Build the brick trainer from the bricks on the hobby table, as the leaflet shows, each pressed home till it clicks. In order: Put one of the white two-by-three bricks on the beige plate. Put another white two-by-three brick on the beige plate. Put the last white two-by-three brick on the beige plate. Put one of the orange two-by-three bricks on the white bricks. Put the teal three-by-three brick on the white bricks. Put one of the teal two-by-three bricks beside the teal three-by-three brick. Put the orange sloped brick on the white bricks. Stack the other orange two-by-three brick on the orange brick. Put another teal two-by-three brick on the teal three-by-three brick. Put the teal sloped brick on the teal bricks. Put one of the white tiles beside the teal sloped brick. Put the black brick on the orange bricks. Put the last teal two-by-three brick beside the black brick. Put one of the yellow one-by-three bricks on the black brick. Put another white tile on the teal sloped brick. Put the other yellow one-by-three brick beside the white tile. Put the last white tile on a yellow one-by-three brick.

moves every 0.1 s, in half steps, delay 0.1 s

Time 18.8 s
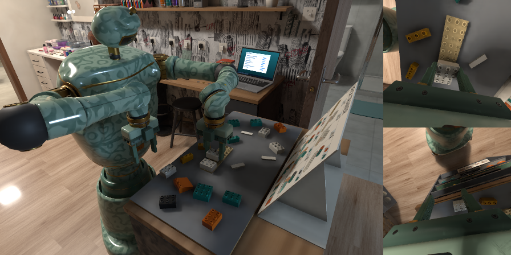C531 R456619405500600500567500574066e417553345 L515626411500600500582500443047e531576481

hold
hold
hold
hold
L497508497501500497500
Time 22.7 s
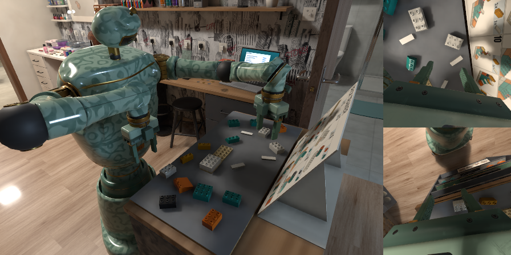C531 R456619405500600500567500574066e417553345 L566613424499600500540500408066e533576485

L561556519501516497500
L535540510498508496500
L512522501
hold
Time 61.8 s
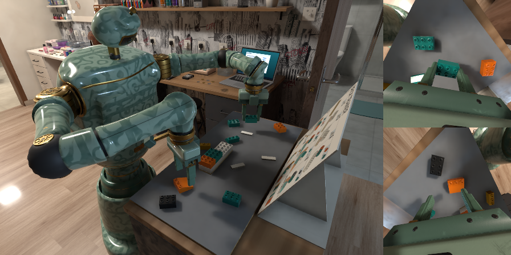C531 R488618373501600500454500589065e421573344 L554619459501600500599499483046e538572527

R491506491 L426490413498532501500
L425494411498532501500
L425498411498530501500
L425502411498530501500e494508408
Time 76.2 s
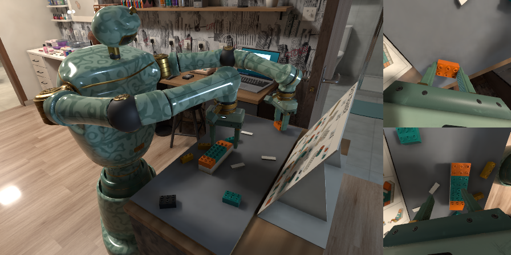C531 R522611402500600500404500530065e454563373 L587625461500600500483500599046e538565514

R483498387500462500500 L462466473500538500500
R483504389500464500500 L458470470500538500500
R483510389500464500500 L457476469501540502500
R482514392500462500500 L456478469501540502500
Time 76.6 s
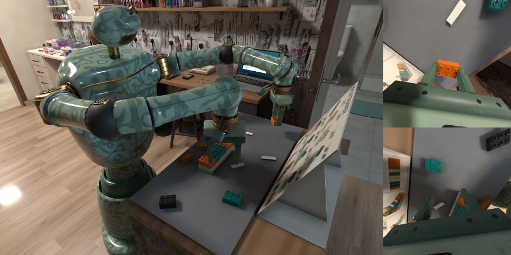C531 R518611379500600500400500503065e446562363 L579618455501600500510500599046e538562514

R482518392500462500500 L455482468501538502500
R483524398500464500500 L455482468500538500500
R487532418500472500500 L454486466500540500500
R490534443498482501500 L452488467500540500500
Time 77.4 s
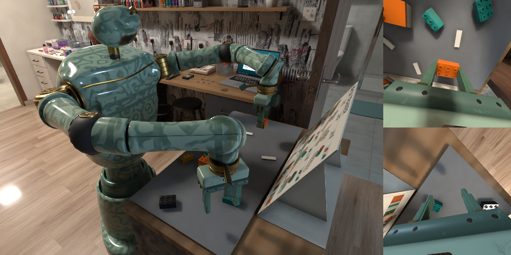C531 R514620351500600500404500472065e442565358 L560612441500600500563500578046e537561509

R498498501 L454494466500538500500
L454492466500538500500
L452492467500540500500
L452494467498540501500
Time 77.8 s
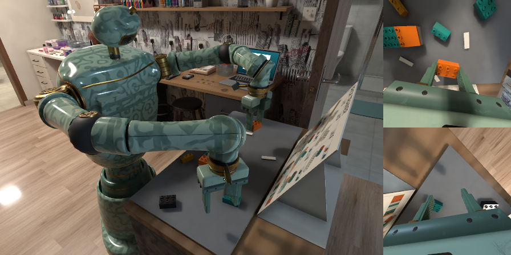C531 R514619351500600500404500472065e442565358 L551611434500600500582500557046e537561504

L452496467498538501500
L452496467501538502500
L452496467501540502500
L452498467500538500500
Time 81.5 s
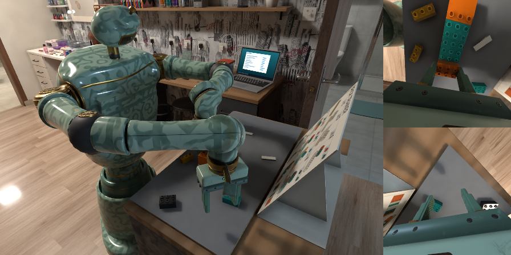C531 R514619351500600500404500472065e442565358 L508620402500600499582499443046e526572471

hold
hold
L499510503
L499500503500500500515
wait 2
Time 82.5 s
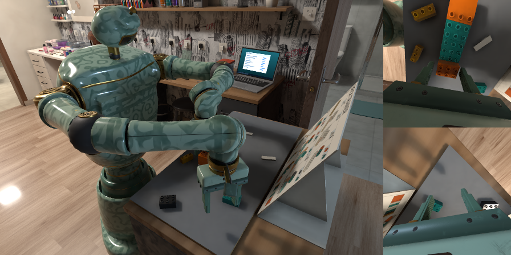C531 R514619351500600500404500472065e442565358 L508619402500600500582499443061e527570472

L527454560500484500500
L538460586500476500505
L547472600503472501500
L547482604503472501500
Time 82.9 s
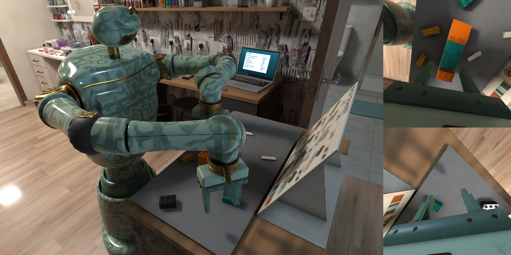C531 R514619351500600500404500472065e442565358 L514610416501600499589499454066e533563488

L546488604503472501500
L547492606503472501500e519498607
L548500608503472501500
L548506608503472501500
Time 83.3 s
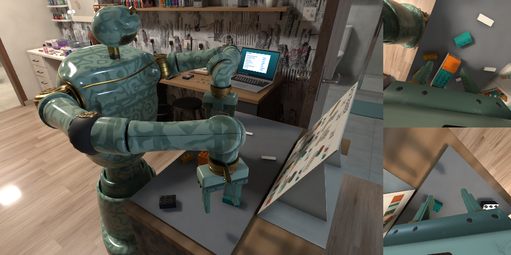C531 R514619351500600500404500472065e442566358 L524608437501600499596499473066e538562510

L547510606501472502500
L547514606501472502500
L546522604502472499500
L544530599502472499500
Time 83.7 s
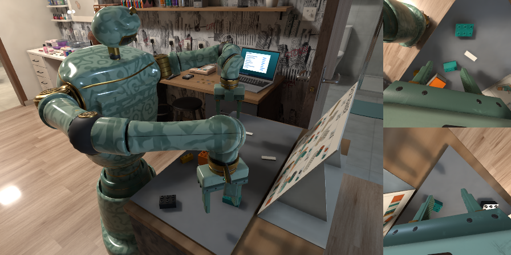C531 R514619351500600500404500472065e442565358 L534611459500600499600500492066e536565533

L538544586503476501500
L529554566503482501500
L516544537502490499500
L506522513
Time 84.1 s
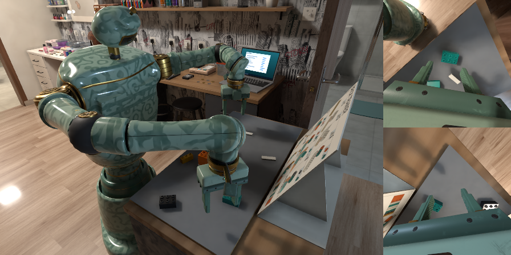C531 R514619351500600500404500472065e442566358 L542620475500600500600500508066e532571546

L498506501
hold
hold
hold
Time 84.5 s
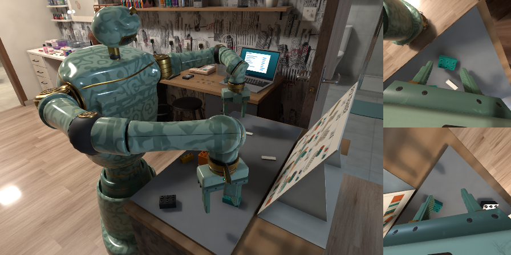C531 R514619351500600500404500472065e442566358 L542622475500600500600500509066e532571546

hold
L498518501
L498536501500498500500
L498540501
L498532501
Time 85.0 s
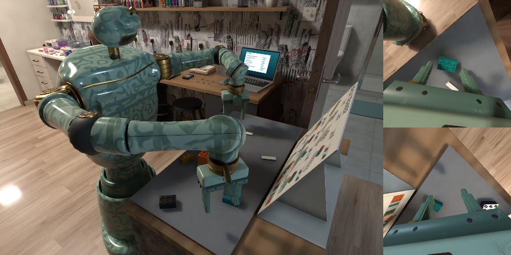C531 R514619351500600500404500472065e442566358 L542627475500600501600500509066e532574546

L498520501
L498510501
hold
hold
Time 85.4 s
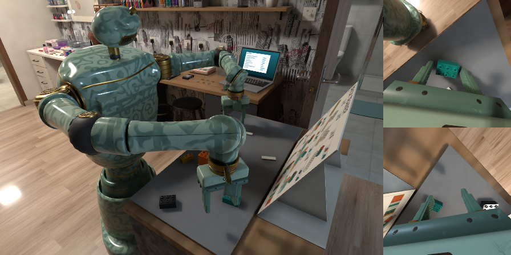C531 R514619351500600500404500472065e442566358 L542631475500600501600500509066e532575546

L500498500498500501460
L500498500498500501460
L498498501500500500460
L498498501500500500490
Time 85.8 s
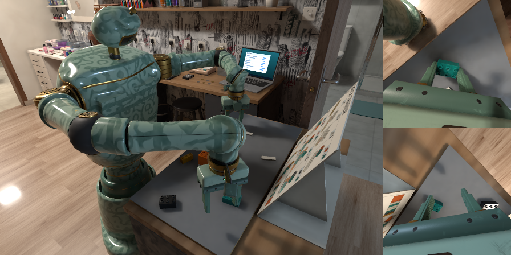C531 R514619351500600500404500472065e442566358 L542631475500600500600500509046e531575546

L497494499500500500490
L497474493500502500490
L490452478500508500500
L477444449500518500500
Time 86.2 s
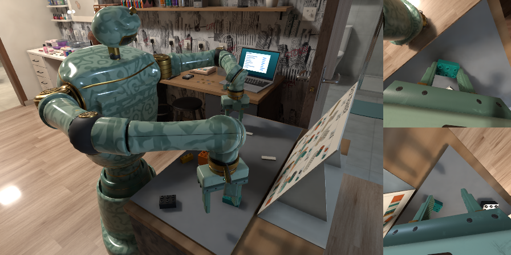C531 R514619351500600500404500472065e442566358 L541627474500600500600500508046e532573545

L465448421500528500500
L457458403502532499500
L453468396500534500500
L453478394500534500500
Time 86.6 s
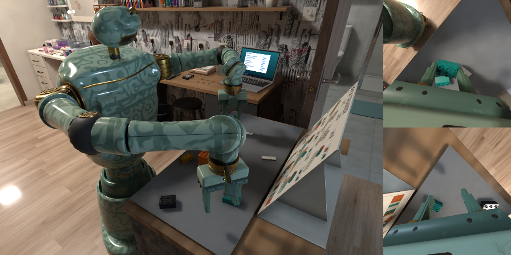C531 R514619351500600500404500472065e442566358 L534618457500600501599500488046e537568526

L453482396497532499500
L453486394497532499500
L453490394498534501500
L452494392498534501500
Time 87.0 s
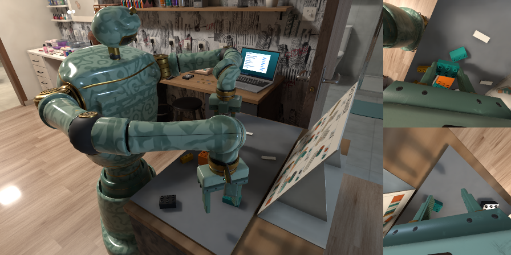C531 R514619351500600500404500472065e442565358 L524614435500600501594500465046e537565502

L455500393497532499500
L458506401497528499500
L462512414497522499500
L477514449497512499500
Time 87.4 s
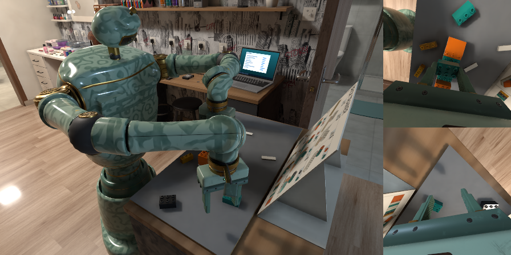C531 R514619351500600500404500472065e442566358 L515615414500600501584501446046e531567481

L492512482
hold
L501502502498500501500
hold
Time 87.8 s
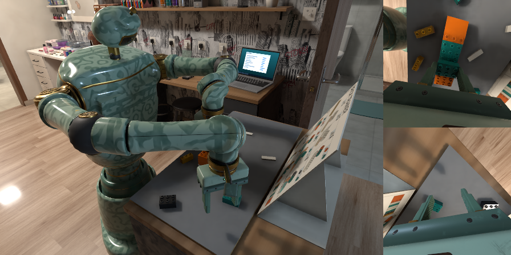C531 R514619351500600500404500472065e442566358 L513617409500600500582500443046e530568479

hold
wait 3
L497504497
L493510494502500499500
L493510494
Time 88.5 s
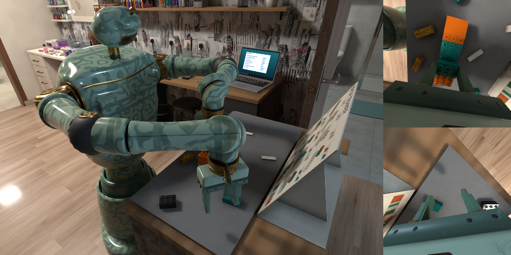C531 R514619351500600500404500472065e442566358 L513617409500600500582500443046e530569478

L496506495
L495502498
hold
L498500501
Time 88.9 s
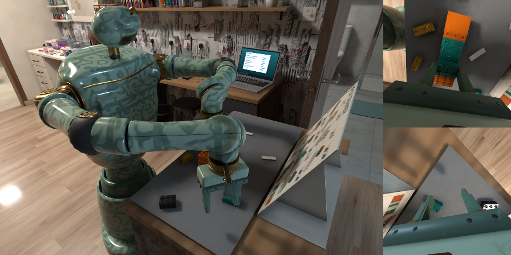C531 R514619351500600500404500472065e442566358 L512619408501600501582500443046e529570477

L502502499
L502512499
L500524500
L498524501
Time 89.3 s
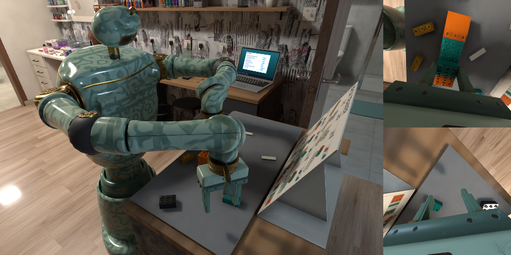C531 R514619351500600500404500472065e442565358 L512619408500600501582500443046e529570477

hold
hold
hold
L498510501
L498500501500500500515e500508500
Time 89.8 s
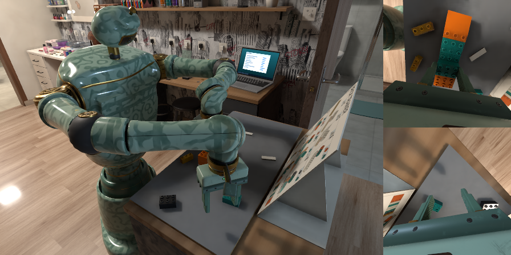C531 R514619351500600500404500472065e442566358 L512620408500600500582500443046e530570477

hold
hold
hold
L502496504
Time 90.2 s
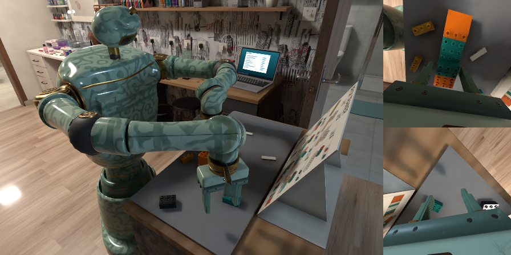C531 R514619351500600500404500472065e442565358 L512620408500600500582500443061e530571477

L509488516500494500500
L518478529500486500500
L525480541500476500500
L527486545500468500504
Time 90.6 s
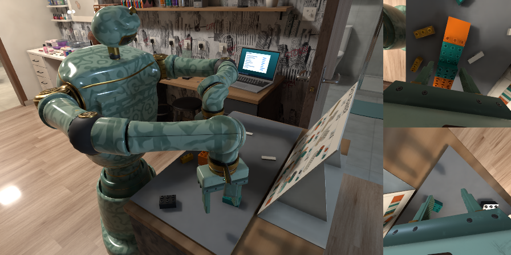C531 R514619351500600500404500472065e442565358 L515617413501600500587500451061e532568483

L529490546500464500500
L529492546500462500500
L528494549501462502500
L528496547501464502500
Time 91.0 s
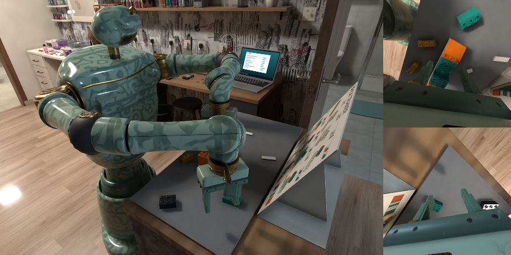C531 R514619351500600500404500472065e442565358 L521615423500600500597500476065e535565493

L529498546502464499500
L529500546502464499500
L528502547500464500500
L528504547500464500500
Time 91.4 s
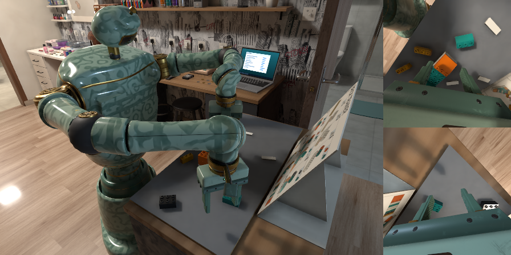C531 R514619351500600500404500472065e442565358 L527615431500600500600500498065e537563504

L528506547500462500500
L529510544500464500500
L525520541500470500500
L521530537500478500500
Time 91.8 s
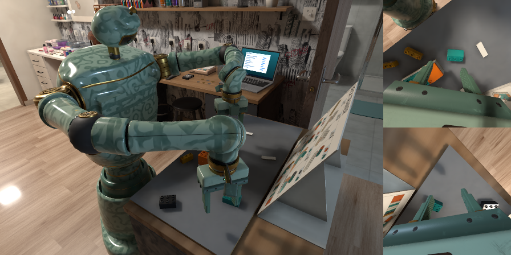C531 R514619351500600500404500472065e442565358 L533617440500600500597500525065e538564514

L512526523502486499500
L504516509
L500506500500500500500
hold
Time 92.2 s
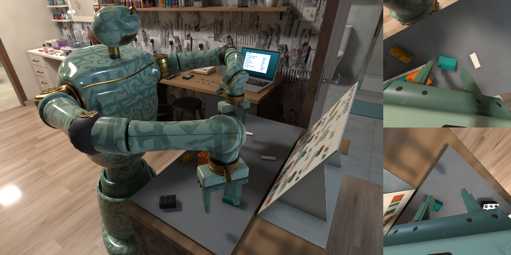C531 R514619351500600500404500472065e442565358 L535622444500600500594500533065e538566516

hold
hold
hold
L500518500
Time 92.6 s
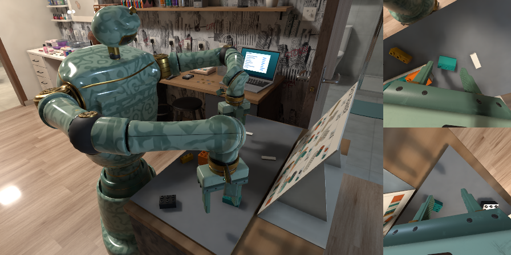C531 R514619351500600500404500472065e442565358 L535622444500600500595500532065e538566516

L500536500
L500540500
L498530501500498500500
L498520501
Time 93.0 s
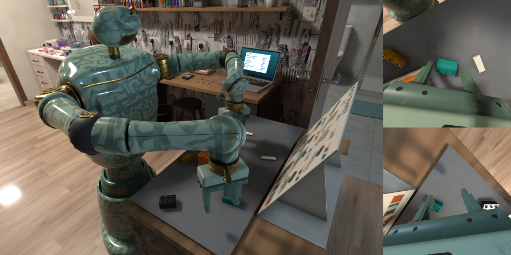C531 R514620351500600500404500472065e442565358 L536630444500600500594500533065e538570516

L498510501500500500500
hold
hold
L498498501500500500460
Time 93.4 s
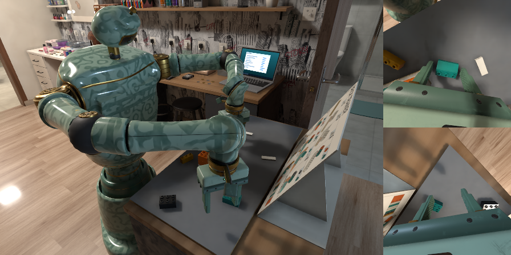C531 R514619351500600500404500472065e442565358 L535631444500600500594500533065e538571516

L498498501500500500460
L500498500500500500460
L500500500500500500490
L498496501500500500490
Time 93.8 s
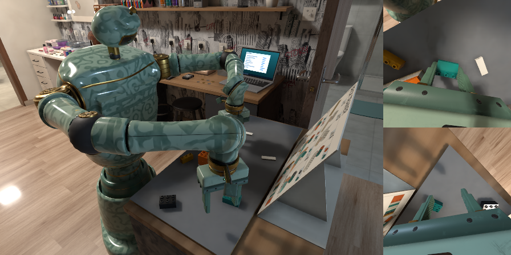C531 R514619351500600500404500472065e442565358 L536631444500600500594500533046e538571516

L497476499500504500490
L497454497500510500500
L494444492500520500500
L489446485500530500500
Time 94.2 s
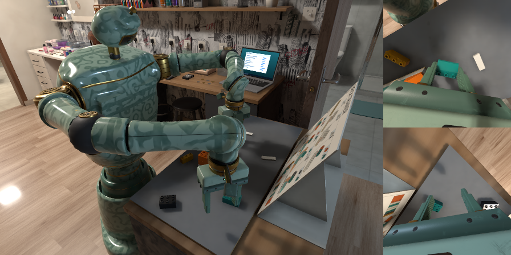C531 R514619351500600500404500472065e442565358 L535622443500600500597500523046e538567515

L485452476500536500500
L480456470500538500500
L477462464500538500500
L474468461500538500500
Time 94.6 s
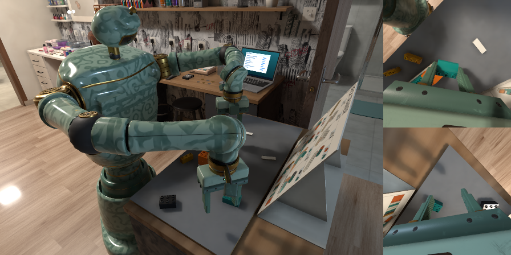C531 R514619351500600500404500472065e442565358 L531614437500600500600500499047e538563509

L472476458500538500500
L471480456497538499500
L469488455498536501500
L469492455500536500500
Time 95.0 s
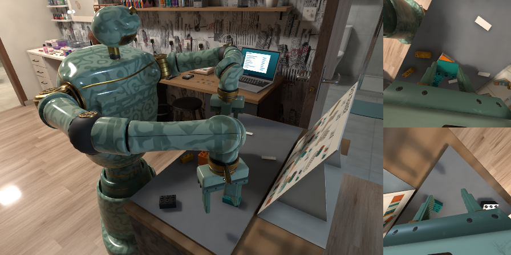C531 R514619351500600500404500472065e442565358 L525610428500600500596500472047e536562499

L469500455500538500500
L469508455497536499500e491524449
L472522458497532499500
L478532466500524500500
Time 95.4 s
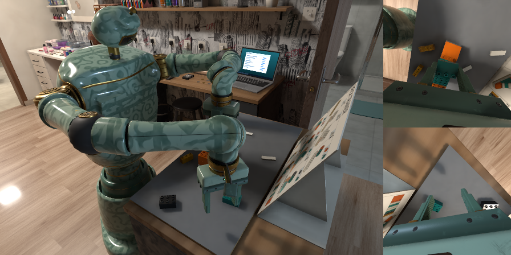C531 R514620351500600500404500472065e442566358 L519612419500600500586500448047e534566488

L485528481500514500500
L493518494
hold
hold
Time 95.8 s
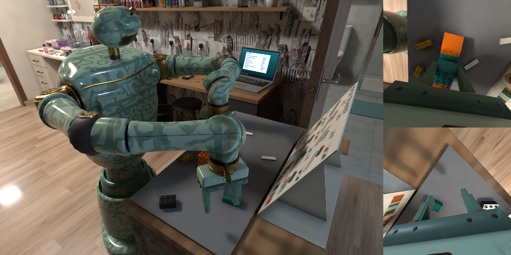C531 R514619351500600500404500472065e442566358 L518617416500600500582500443047e533569486

hold
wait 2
L497506497
L495512494
L494510492
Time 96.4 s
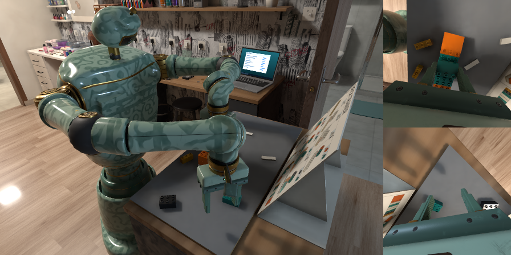C531 R514619351500600500404500472065e442566358 L517618415500600500582501443047e533570485

L496504495
L496502500
L495502502
L500502500
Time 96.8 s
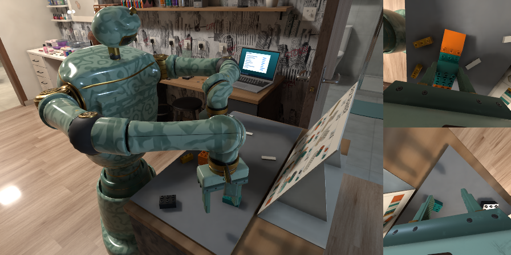C531 R514619351500600500404500472065e442566358 L517619415500600500582500443047e533571484

L504504498
L502512499
L498522501
L500524500
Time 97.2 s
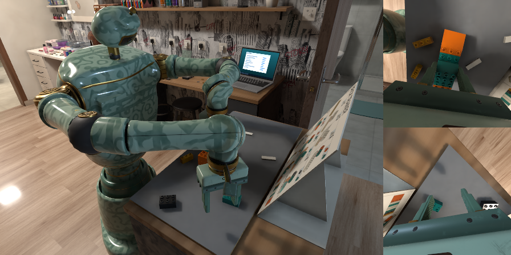C531 R514619352500600500404500472065e442566358 L517620415500600500582500443047e533571484

hold
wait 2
L500508500500500500500
L498500501500500500514
L498498501
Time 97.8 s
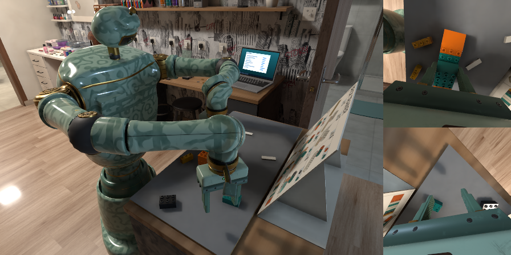C531 R514620351500600500404500472065e442566358 L517620415500600500582500443047e533571484

hold
hold
R500496504 L502496504
R507490521 L514488518
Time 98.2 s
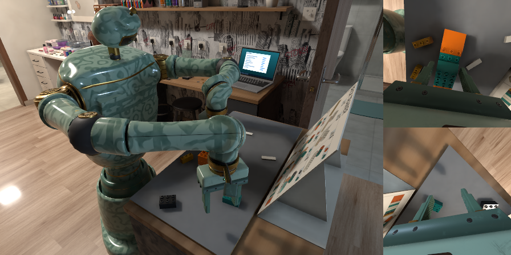C531 R514619351500600500404500472065e442565358 L516620415500600500582500443061e533571485

R514482542 L528478538500498500500
R525478570 L546476563500496500500
R533482588 L557480579500494500505
R535490598 L563486588500494500500
